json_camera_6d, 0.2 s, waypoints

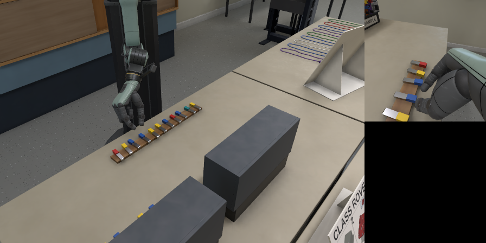R -175 10 1142, 34 91 23, -74 41 -54, 7, tips 19 37 148, 21 72 149, 8 53 90, -14 48 80. Base. Camera 754, 0 -80 -60
{"arm": {"position": [-0.175, 0.010, 1.142], "rotation": [0.584, -0.016, -0.812, -0.737, 0.410, -0.538], "gripper": 0.007, "thumb": [0.019, 0.037, 0.148], "index": [0.021, 0.072, 0.149], "middle": [0.008, 0.053, 0.090], "ring": [-0.014, 0.048, 0.080]}, "base": [0.000, 0.000, 0.000]}

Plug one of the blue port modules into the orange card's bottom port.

{"arm": {"position": [-0.166, 0.036, 1.144], "rotation": [0.584, -0.015, -0.812, -0.737, 0.410, -0.538], "gripper": 0.009, "thumb": [0.020, 0.037, 0.149], "index": [0.021, 0.076, 0.150], "middle": [0.007, 0.052, 0.090], "ring": [-0.014, 0.048, 0.080]}, "base": [0.000, 0.000, 0.000]}
